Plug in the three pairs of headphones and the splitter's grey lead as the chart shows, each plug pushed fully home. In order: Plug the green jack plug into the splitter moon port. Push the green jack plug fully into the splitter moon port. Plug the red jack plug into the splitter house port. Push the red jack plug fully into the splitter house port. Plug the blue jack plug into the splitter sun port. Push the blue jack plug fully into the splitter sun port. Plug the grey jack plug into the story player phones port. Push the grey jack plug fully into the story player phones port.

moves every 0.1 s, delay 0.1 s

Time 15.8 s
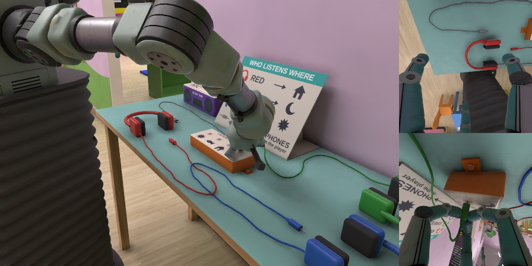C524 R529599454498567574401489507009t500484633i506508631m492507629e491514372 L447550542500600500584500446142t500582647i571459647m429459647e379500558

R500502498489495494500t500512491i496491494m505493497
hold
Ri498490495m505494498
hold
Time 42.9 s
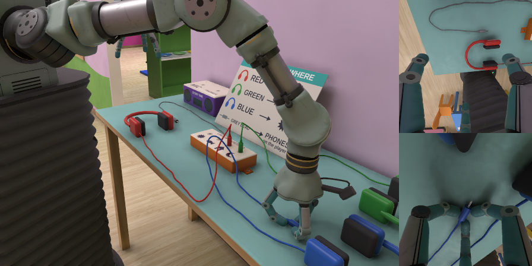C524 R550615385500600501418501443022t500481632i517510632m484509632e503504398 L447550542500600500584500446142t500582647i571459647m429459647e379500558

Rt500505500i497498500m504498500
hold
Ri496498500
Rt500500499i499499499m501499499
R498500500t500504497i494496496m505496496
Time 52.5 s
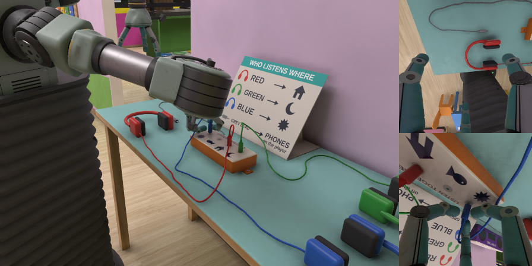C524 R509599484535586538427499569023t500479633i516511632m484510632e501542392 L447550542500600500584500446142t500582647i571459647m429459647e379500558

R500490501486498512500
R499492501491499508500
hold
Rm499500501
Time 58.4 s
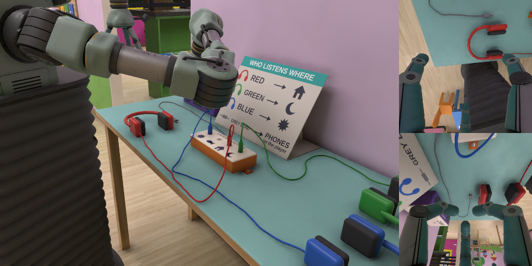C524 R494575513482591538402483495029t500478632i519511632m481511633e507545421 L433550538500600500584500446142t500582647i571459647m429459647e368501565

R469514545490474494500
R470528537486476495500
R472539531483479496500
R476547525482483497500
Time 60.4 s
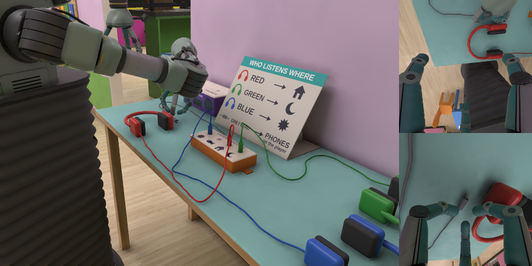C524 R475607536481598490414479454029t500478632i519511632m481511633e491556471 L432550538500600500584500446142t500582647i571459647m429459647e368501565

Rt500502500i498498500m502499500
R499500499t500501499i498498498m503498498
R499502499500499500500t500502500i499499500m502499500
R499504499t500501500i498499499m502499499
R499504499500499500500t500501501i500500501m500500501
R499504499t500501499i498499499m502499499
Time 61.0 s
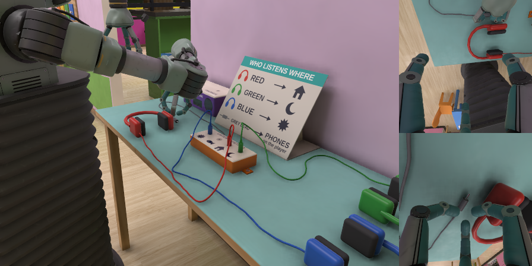C524 R475608535481598490414478453024t500480632i517510632m483510632e491557471 L432550538500600500584500446142t500582647i571459647m429459647e368500565

R499504499t500500501i500500501m500500501
R499505499
R499505499t500500501
R499505500
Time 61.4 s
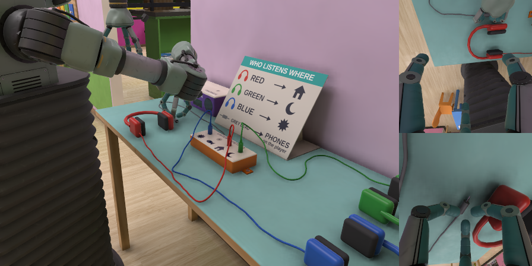C524 R475611535481598490414478453023t500480633i517510632m483509633e491558471 L432550538500600500584500446142t500582647i571459647m429459647e368500565

R499505500
R499505500
R498504499
R498503499
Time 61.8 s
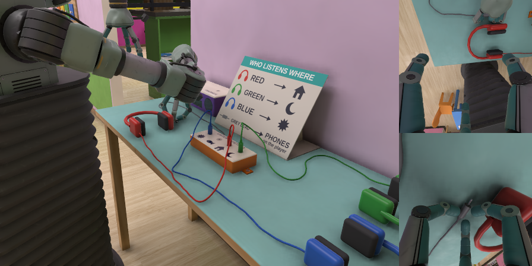C524 R476613535481598490414478453023t500480633i517510633m483510633e490560471 L432550538500600500584500446142t500582647i571459647m429459647e368500565

R499503499
Rt500499500
R498498499
hold
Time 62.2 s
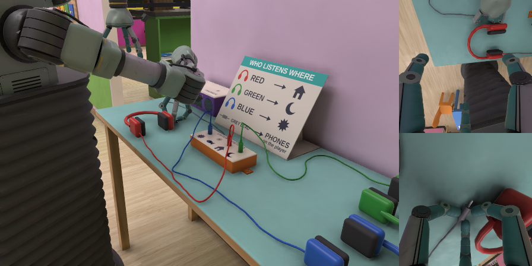C524 R476614535481598490414479453022t500482632i517510633m483510633e490560471 L432550538500600500584500446142t500582647i571459647m429459647e368500565

hold
hold
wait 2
R499498500500499500500t500505501i496498500m504498500
Rt500505500
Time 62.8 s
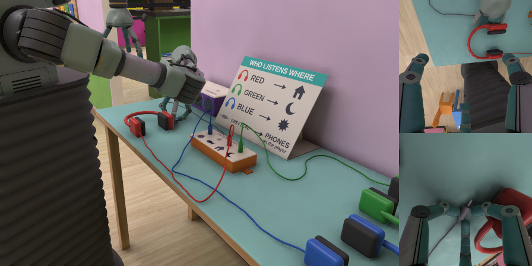C524 R475614535481598490414478453023t500480632i517510633m483510633e490560471 L432550538500600500584500446142t500582647i571459647m429459647e368500565

R499499500t500501499i499499499m502499499
Rt500501498i497498497m503498497
Rt500503497i494496496m506497496
R499499499t500504497m506496496
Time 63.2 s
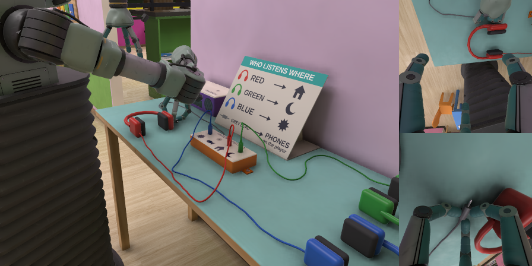C524 R475614535481598490415478452017t500483632i514508632m486508632e489560471 L432550538500600500584500446142t500582647i571459647m429459647e368500565

R500499500t500505498
Rm504496498
R501499501501500499500t500506498i498496499
R501499501501500498500
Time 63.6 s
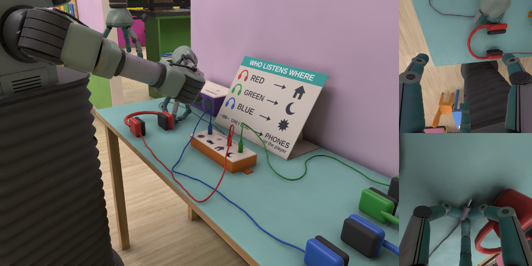C524 R476614535481598490415478452013t500484632i511508631m489507631e489560471 L432550538500600500584500446142t500582647i571459647m429459647e368500565

R502499501502500496500
R502499500503500494500t500504497i499495498m503496497
R502500500504500493500t500503498i500496499m502496498
R502501501504500492500m501497498
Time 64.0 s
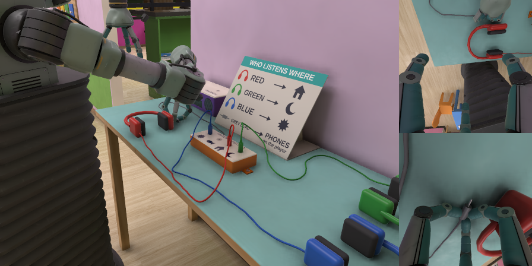C524 R477614536485599492414483452013t500484632i511508631m489507632e490561471 L432550538500600500584500446142t500582647i571459647m429459647e368500565

R502501501504500493500i501496499m501497499
R502501501504500493500
R502501500503500494500t500504498i500496499m501496499
R501501500502500495500t500505497i499496498
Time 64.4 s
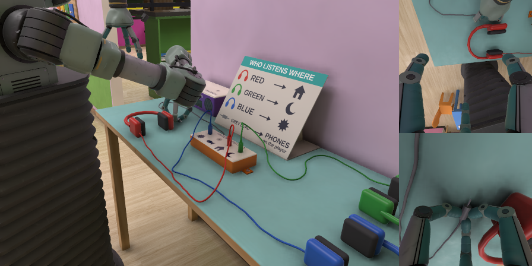C524 R478614537495600498413494451013t500484632i511507631m489508631e490562469 L432550538500600500584500446142t500582647i571459647m429459647e368501565

R501501500501500497500m501495499
R500501500501500498500
Ri498495498m501495498
R500501499
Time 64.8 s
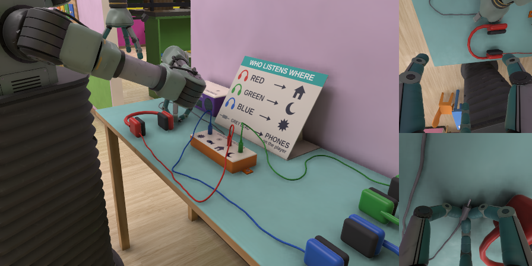C524 R478615537499600500413499451013t500484632i512508631m489508631e490562468 L432550538500600500584500446142t500582647i571459647m429459647e368501565

hold
hold
Rt500508495i495493496m505492496
R500500499t500510494i493492494m506491495
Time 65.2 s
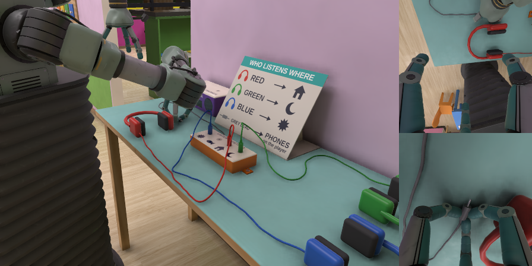C524 R479615537500600500413500451013t500484632i511507631m489508631e490562468 L432550538500600500584500446142t500582647i571459647m429459647e368501565

Ri493491494
Rt500509494
R499499499
hold
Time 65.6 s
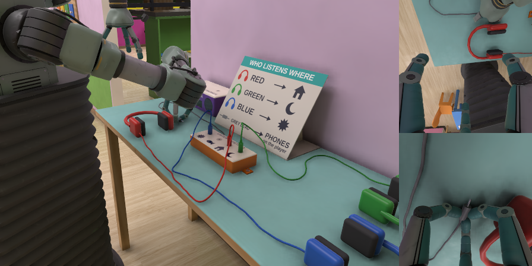C524 R479615537500600500413500451011t500484632i511507631m490507631e490562468 L432550538500600500584500446142t500582647i571459647m429459647e368501565

hold
hold
Ri495491494m505491495
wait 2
R499496500
R500491500
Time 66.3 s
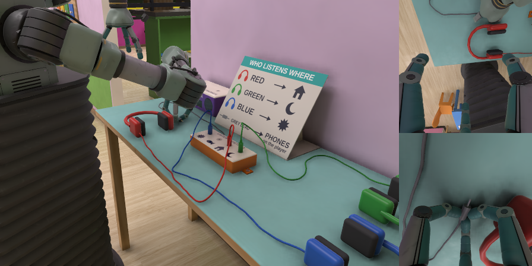C524 R479615537500600500413500451011t500484632i510507631m489506631e490562468 L432550538500600500584500446142t500582647i571459647m429459647e368500565

R501481501501503499500
R502472503502506499500
R506462506505511498500i496491495m504492496
R510455510507517497500
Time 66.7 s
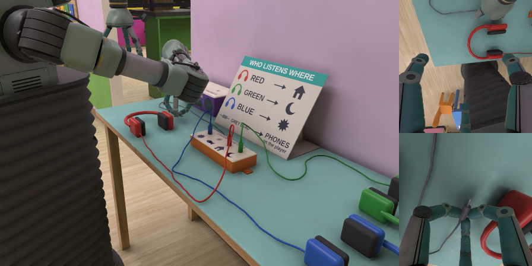C524 R480608538501600502411501455011t500484632i510507631m489506631e492559468 L432550538500600500584500446142t500582647i571459647m429459647e368500565

R515450514510522495500
R519450518512526494500
R523455522514527494500
R526461524516527493500e500488507
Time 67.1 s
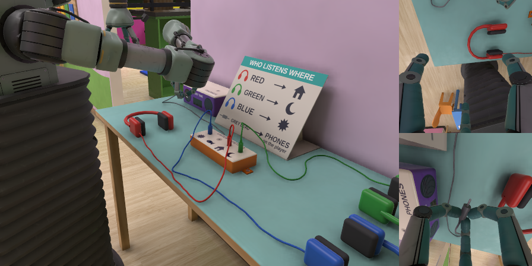C524 R486590544510599514402512484011t500484632i510507631m489506631e496548469 L432550538500600500584500446142t500582647i571459647m429459647e368500565

R529471526517526493500
R530480526517526493500
R530487525518526495500
R528490523520525496500
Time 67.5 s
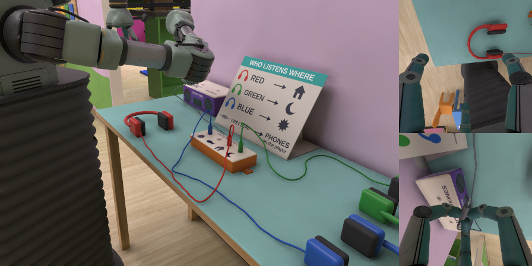C524 R498580555525592529404519522011t500484632i510507631m489506631e496544471 L432550538500600500584500446142t500582647i571459647m429459647e368501565

R526492520521524496500t500510493i497491495m503491496
R524492518522523497500
R522492516524522497500
R522493514525520498500
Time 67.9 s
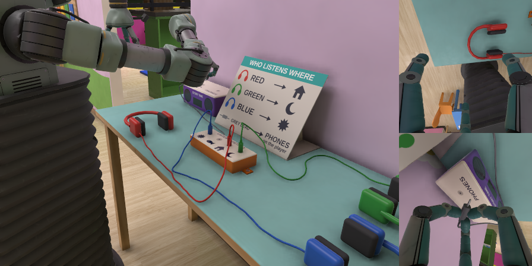C524 R509577563540582542418511555011t500484632i510506631m489506631e495548472 L432550538500600500584500446142t500582647i571459647m429459647e368501565

R522493514526518499500
R523493514527517500500
R522498513525514500500
R519502511523511500500
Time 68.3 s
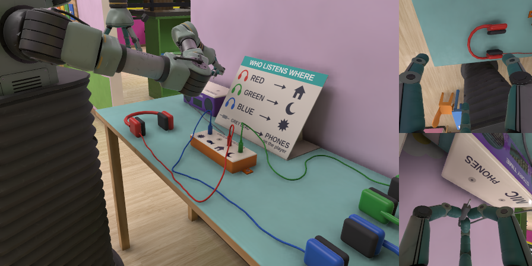C524 R519574569552565556434489574011t500484632i510506631m489506631e494554469 L432550538500600500584500446142t500582647i571459647m429459647e368501565

R514509508517507500500
R508513505511504500500
R503513502505502500500
R500510500
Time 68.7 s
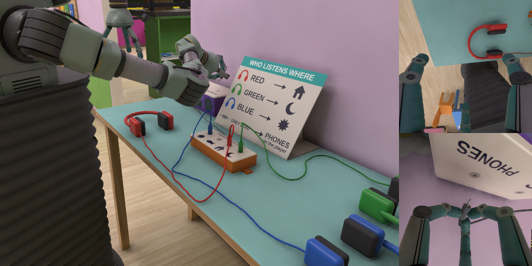C524 R524578573557553563441474576011t500484632i510506631m489506631e492560467 L432550538500600500584500446142t500582647i571459647m429459647e368501565

R499506499501500500500
hold
hold
hold
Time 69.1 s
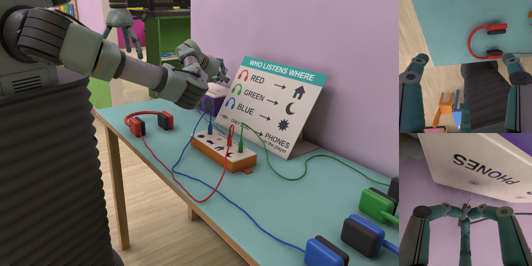C524 R524581573557552563441473576011t500484632i510506631m489506631e491562466 L432550538500600500584500446142t500582647i571459647m429459647e368501565

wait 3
R497500499501500498500
R496503498503500496500
R496506497504500495500
R496506497505499495500
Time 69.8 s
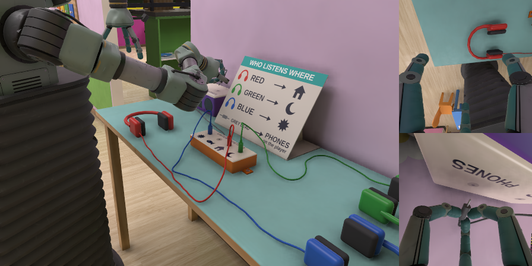C524 R524582572559549564440473575011t500484632i510506631m489506631e491563465 L432550538500600500584500446142t500582647i571459647m429459647e368501565

R496505497505499494500
R496506497504499495500
R496505499503500496500
R498505499
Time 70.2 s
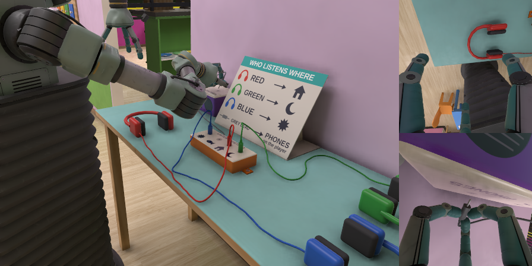C524 R523585572561542568437473573011t500484632i510506631m489506631e490567462 L432550538500600500584500446142t500582647i571459647m429459647e368501565

R498504500
R499503500
R498502500
R498502499
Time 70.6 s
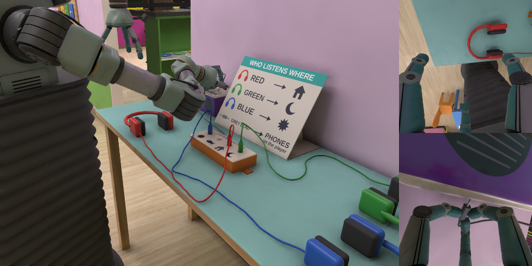C524 R523587572562540568437473573011t500484632i510506631m489506631e490569462 L432550538500600500584500446142t500582647i571459647m429459647e368501565

hold
hold
R497499499499500501500
R495499498
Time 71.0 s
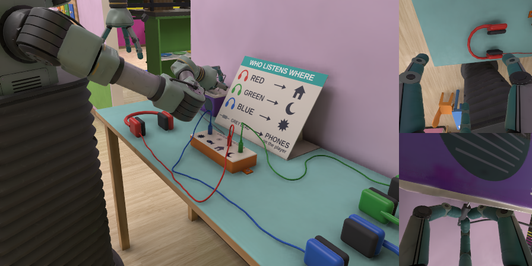C524 R523587572561541568437473573012t500483632i510506631m489506632e489569462 L432550538500600500584500446142t500582647i571459647m429459647e368501565

R494499496498500501500
R492499496497500502500
R491500496494499504500
R490501496491498505500
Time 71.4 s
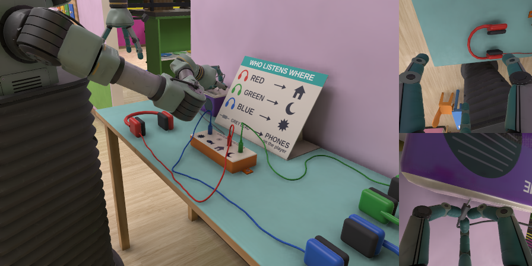C524 R522587570561544566438474574012t500483633i510506631m488505632e490569461 L432550538500600500584500446142t500582647i571459647m429459647e368501565

R491502497487497506500t500512491i498491496m506493495
R491504497483495506500
R492505498480493507500
R494505499479492507500t500513493i491494492m514496492
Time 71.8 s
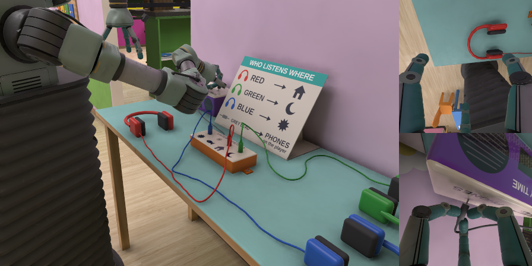C524 R520587569555558560436483575014t500482633i510506631m486503632e491565464 L432550538500600500584500446142t500582647i571459647m429459647e368501565

R495505500478491507500
R497504500479491507500
R498503500486493505500
Rt500511493i494497498
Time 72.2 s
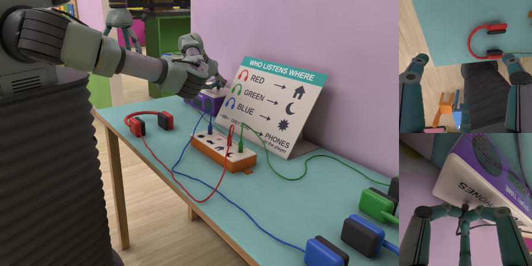C524 R519588569543576548429497570009t500484633i506503627m488506632e492556471 L432550538500600500584500446142t500582647i571459647m429459647e368501565

hold
hold
R498501498
R498500497
R498500496
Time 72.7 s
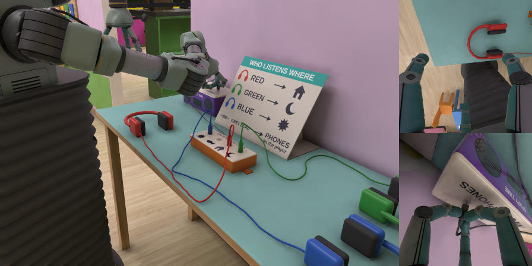C524 R519588569542578547427498569009t500484634i506503627m487506632e492554472 L432550538500600500584500446142t500582647i571459647m429459647e368501565

R498501496t500512492m514493490
R498502496
R498503497
hold
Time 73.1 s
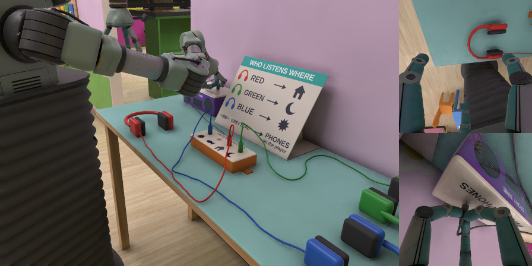C524 R518588568542578547427498569008t500485633i506504628m488507633e492555471 L432550538500600500584500446142t500582647i571459647m429459647e368501565

R499504499
hold
hold
hold
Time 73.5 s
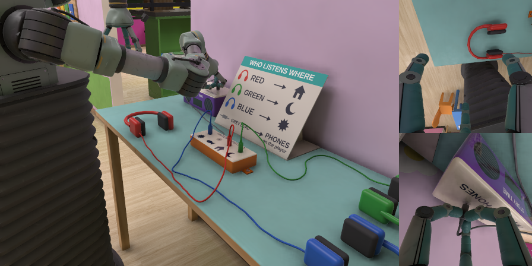C524 R518588568542578547427498569008t500485633i506504628m488508633e492555471 L432550538500600500584500446142t500582647i571459647m429459647e368501565

R499500499t500510493i495497497m512492491
R500498500t500504496i501501500m505496495
R501497501496500503500t500496499i509505504m497501499
R503496501493500506500t500494500i512506504m494502500
R503494501489499509500t500493501i510506504m493502501
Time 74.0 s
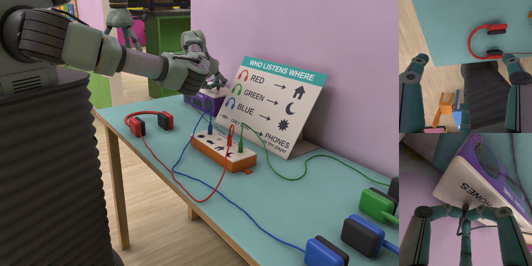C524 R519588568540580544427498569013t500484632i510506630m487508631e492554472 L432550538500600500584500446142t500582647i571459647m429459647e368501565

R503491501486498510500t500497500i505503502m494502501
R501489501485498512500m495502501
R500489500486499512500
R498492500490499508500
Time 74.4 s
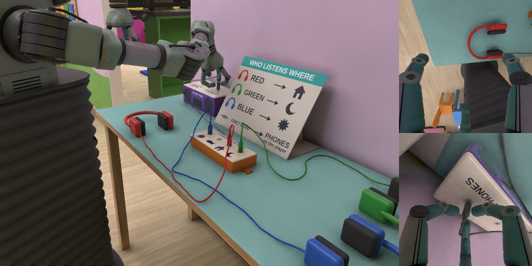C524 R520586568527592530426500567025t500479633i517510633m483510632e489546481 L432550538500600500584500446142t500582647i571459647m429459647e368500565

hold
Rm497501502
hold
R499498498m498500501
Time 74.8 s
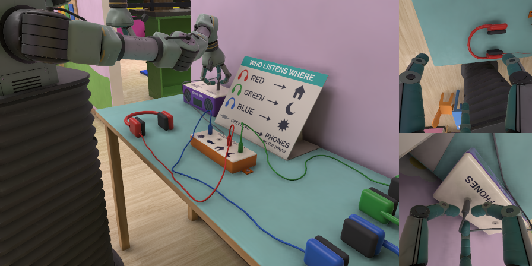C524 R519585568522595524425500567026t500479632i517510633m481511633e485540487 L432550538500600500584500446142t500582647i571459647m429459647e368500565

R499496498t500505500i496497500m504497500
R499492498m505497499
R498491499t500504500i495497500m505497499
R498493499t500504500i495498500m505497500
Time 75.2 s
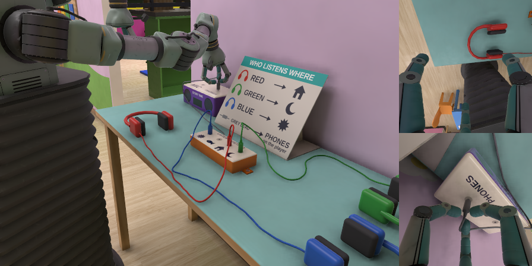C524 R520584568522595524425500567018t500484632i514508633m484509633e485540487 L432550538500600500584500446142t500582647i571459647m429459647e368500565

R498497499i495498500m504497500
R499500498t500504500i495497500m504497500
R499503498t500504500i495497500m505497500
R498506498t500504500i495497500
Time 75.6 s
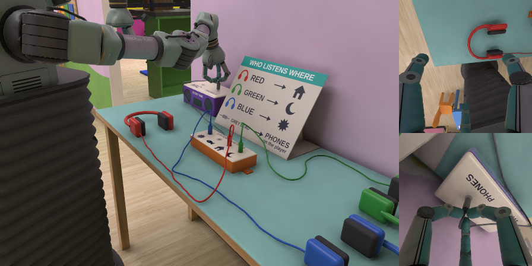C524 R520584568522595524426500567007t500488633i509505633m489507633e485539487 L432550538500600500584500446142t500582647i571459647m429459647e368500565

R498508498t500502500i500500499m505497499
R499510498t500499500m505497499
R499512499t500502499i497498498m503498498
R499512500t500504498i494496497m505496496
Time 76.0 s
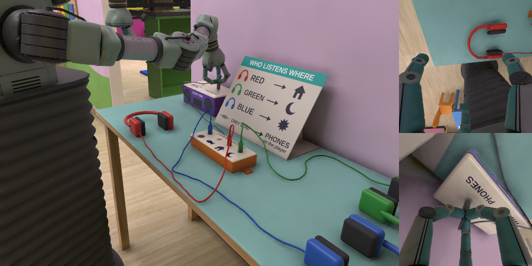C524 R520585568522594524426500567004t500489632i507505631m492506634e485540487 L432550538500600500584500446142t500582647i571459647m429459647e368500565

R498512500t500506498i493495497m507495494
R497511499t500506498i492495496
R496511498m508495494
R496511497
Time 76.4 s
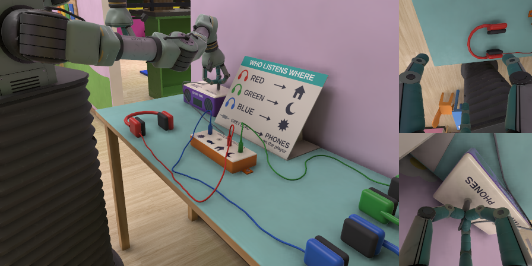C524 R519586568523594524426501567004t500489631i506505631m492506633e485540487 L432550537500600500584500446142t500582647i571459647m429459647e368501565

R498510496
R500509496
R501505497
hold
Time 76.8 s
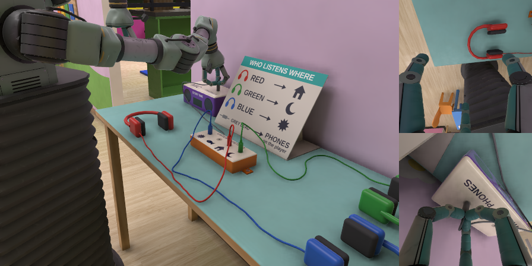C524 R519587567522594524426501567003t500489632i506505631m492506633e486542486 L432550538500600500584500446142t500582647i571459647m429459647e368501565

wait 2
R500504498t500504497i495495496m506495494
R500503499t500498499i502500499m499499497
R499500499t500491501i510504501m492503499
R499497499t500489502i513506502m490505500
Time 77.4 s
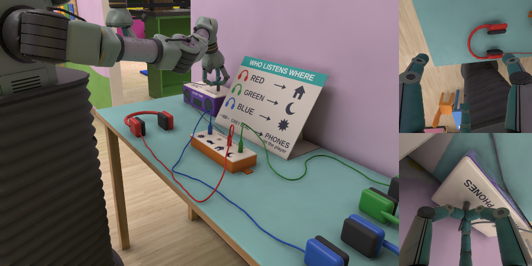C524 R519587567522595524426500567005t500488631i506505630m491506632e486542486 L432550538500600500584500446142t500582647i571459647m429459647e368501565

R498492499t500491501i514507503m489505501
R496488498t500496500i507504501m491504501
R495485497
R495483496500500499500m496502501
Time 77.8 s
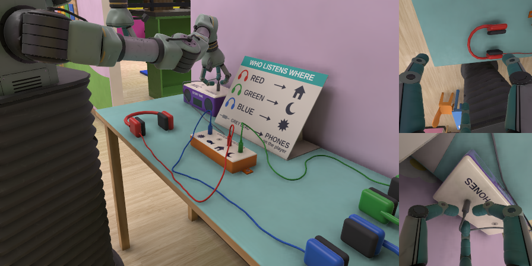C524 R519585567522595524426500567029t500478632i520511633m480512632e486541486 L432550538500600500584500446142t500582647i571459647m429459647e368500565

R494477495i499500500m498501501
R492471492m499500501
R490464488m502499500e508485494
R488461485m503498499e510483490
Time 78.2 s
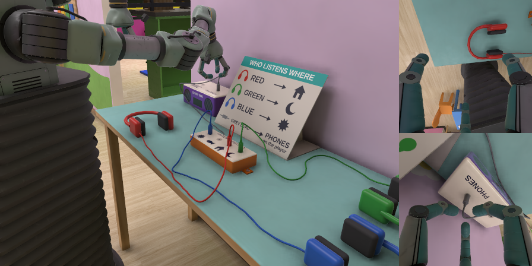C524 R517576565523594524426501567031t500478632i519511632m477513633e488539485 L432550538500600500584500446142t500582647i571459647m429459647e368500565

R485461481
R482463476m502499500
R478468471
R475473468
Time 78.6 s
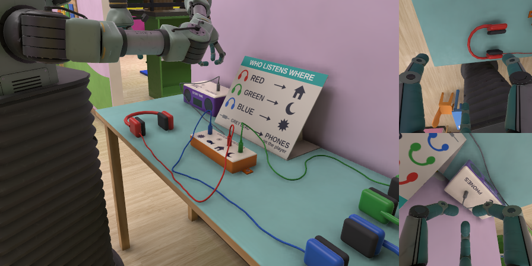C524 R512562558523594524426501567029t500478632i519511632m480511633e493533479 L432550538500600500584500446142t500582647i571459647m429459647e368500565

R474481467
R477486469
R482491476
R487495484
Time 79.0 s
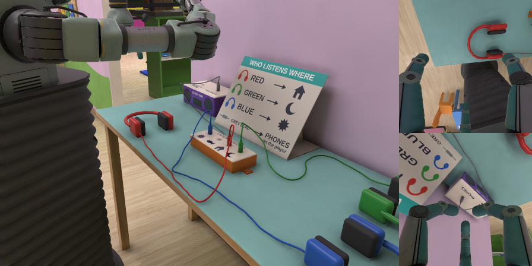C524 R503556546523594524426501567029t500478632i519511632m481511633e500528469 L432550538500600500584500446142t500582647i571459647m429459647e368501565

R492497492
hold
hold
hold
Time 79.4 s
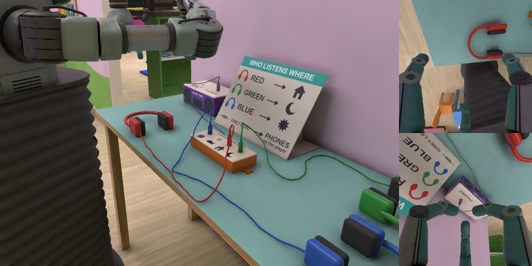C524 R501555543523594524426501567029t500478632i519511632m481511633e501526466 L432550538500600500584500446142t500582647i571459647m429459647e368501565

hold
R498498500
hold
hold
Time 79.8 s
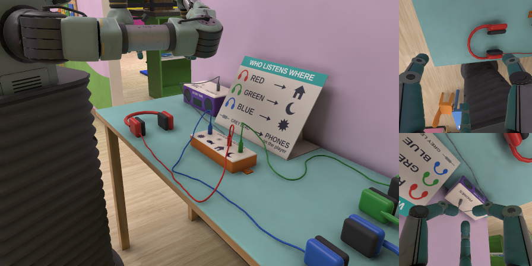C524 R501555543523594524426501567029t500478632i519511632m481511633e501526466 L432550538500600500584500446142t500582647i571459647m429459647e368501565

hold
hold
hold
